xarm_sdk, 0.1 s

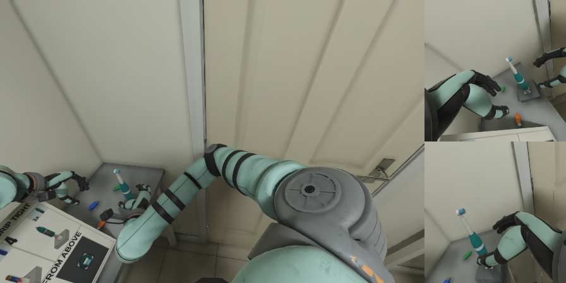R 482 -103 164, 87 21 -44, 23 -97 0, 60, tips 13 3 104, 18 75 106, 3 76 105. L 533 6 232, -11 -13 -99, -78 63 1, 33, tips 13 -17 104, 21 -62 106, 5 -62 106. Base. Camera 58 -60 677, 54 -55 -64, -71 -71 1
right.set_servo_cartesian([482.5, -103.4, 164.3, -179.5, -63.6, 13.0])
right.set_gripper_position(632)
right.move_thumb(12.8, 2.9, 104.5)
right.move_index(18.1, 75.4, 105.7)
right.move_middle(3.3, 75.5, 105.0)
left.set_servo_cartesian([533.3, 6.3, 232.5, 179.7, -9.6, -128.6])
left.set_gripper_position(343)
left.move_thumb(13.0, -16.9, 104.3)
left.move_index(20.5, -62.1, 105.7)
left.move_middle(4.9, -61.9, 105.8)
base.move(0.0, 0.0, 0.0)

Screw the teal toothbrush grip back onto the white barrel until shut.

right.set_servo_cartesian([468.9, -105.2, 183.4, -180.1, -63.7, 21.2])
right.set_gripper_position(636)
right.move_thumb(13.1, 2.7, 104.5)
right.move_index(18.0, 75.7, 105.7)
right.move_middle(3.2, 75.7, 104.9)
left.set_servo_cartesian([533.1, 6.0, 232.6, 179.7, -9.6, -128.6])
left.set_gripper_position(347)
left.move_thumb(13.5, -16.7, 104.3)
